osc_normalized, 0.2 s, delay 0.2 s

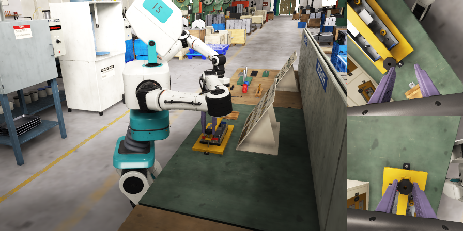R 319 -130 104, 0 0 -100, -90 43 0, 36. L 424 166 125, 0 0 -100, -58 82 0, 48. Base. Camera 82 -1355 668, 5 93 -36, 100 -7 -3

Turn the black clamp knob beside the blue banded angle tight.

[0.000, 0.000, 0.000, 0.000, 0.000, 0.000, 1.00, 0.018, -0.086, -0.005, -0.008, -0.003, 0.364, 0.25, 0.000, 0.000, 0.000]
